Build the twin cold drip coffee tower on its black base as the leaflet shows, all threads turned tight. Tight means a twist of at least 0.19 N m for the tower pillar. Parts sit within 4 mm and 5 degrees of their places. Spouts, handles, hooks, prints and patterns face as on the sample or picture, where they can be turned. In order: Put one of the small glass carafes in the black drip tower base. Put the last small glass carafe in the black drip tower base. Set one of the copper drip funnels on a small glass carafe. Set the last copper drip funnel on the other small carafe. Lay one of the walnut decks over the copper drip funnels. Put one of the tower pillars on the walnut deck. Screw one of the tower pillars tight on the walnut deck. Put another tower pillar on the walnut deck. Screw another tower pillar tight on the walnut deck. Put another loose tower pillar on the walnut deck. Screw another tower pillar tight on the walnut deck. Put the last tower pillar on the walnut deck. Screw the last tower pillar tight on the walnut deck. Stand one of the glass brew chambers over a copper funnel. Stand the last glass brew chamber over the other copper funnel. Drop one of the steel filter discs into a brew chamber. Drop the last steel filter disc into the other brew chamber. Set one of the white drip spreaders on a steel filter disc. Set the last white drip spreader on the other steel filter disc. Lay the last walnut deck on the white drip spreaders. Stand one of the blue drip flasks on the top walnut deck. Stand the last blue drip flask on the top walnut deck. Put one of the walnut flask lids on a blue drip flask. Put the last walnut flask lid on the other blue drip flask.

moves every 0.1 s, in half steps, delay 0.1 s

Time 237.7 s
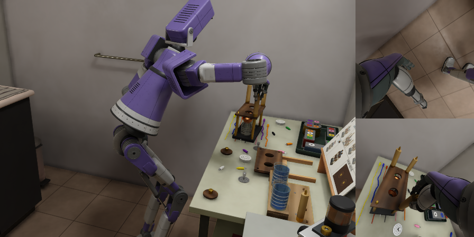C521 R612628654500600500573500568017t514530624i524562626m506562625r490543555e581573563 L453760733475560424492420440096t515512623i521394624m504394625r487393622e439653716

R501500502498610501500
R501500502498610501500
R501500502498612501500e536464610
R501500502498612501500e526466613
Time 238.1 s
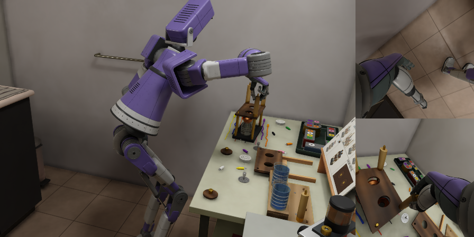C521 R612628654500600501600500499017t514530624i524562626m506562625r490543555e589568579 L453760733475560424492420440096t515512623i521394624m504394625r487393622e439653716

R501500502498600501500e516472599
R501500502498578501500e506474575
R501500502498550501500
R501500502498524501500
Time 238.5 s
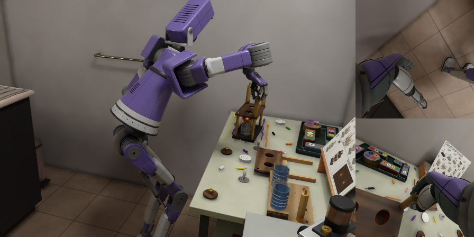C521 R612628654500600501577500437017t514530624i524562626m506562625r490543555e592562597 L453760733475560424492420440096t515512623i521394624m504394625r487393622e439653716

hold
hold
R501500502499496502500t504514496i499492498m500495498
R501500502499490502500t501505499i500497499m500498499
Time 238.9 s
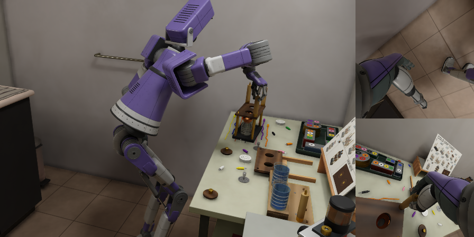C521 R612628654501600501570500429017t514530624i524562626m506562625r490543555e592561600 L453760733475560424492420440096t515512623i521394624m504394625r487393622e439653716

R501500502498474501500t500499500i500501500m500501500
R502500501500454500500t500499500
R501500502501426502500t500498500i499502500m500502500e487500437
R500500500499406502500t500498500i500503500m500502500
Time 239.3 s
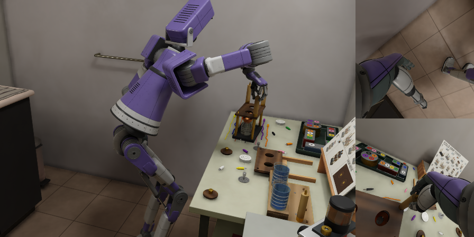C521 R612628654501600500579499439020t514528624i524563626m506563625r490543555e592562596 L453760733475560424492420440096t515512623i521394624m504394625r487393622e439653716

R499500498498394501500t500495500i500507500m500506500r500499502
R499500498500392500500t500495500i500507500m500506500r500499505e468530395
R500500500502392499500t501497500r500497506
R500500500502392499500r500498506
